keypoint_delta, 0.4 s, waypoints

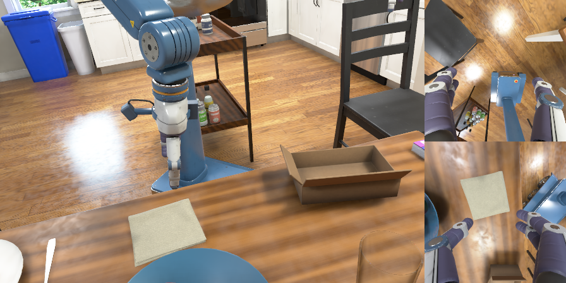R -117 349 519, -16 99 6, -15 -9 98, 76, tips 0 -48 146, 12 45 147, -12 45 147. L 559 222 1127, 0 100 0, -52 0 -85, 126, tips 0 75 145, 12 -74 147, -12 -74 147. Camera 1257, -6 51 86, 99 11 0

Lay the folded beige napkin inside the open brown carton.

R465537484519501493484501494t500500500i500502500m500502500 L499499500501501500501500500
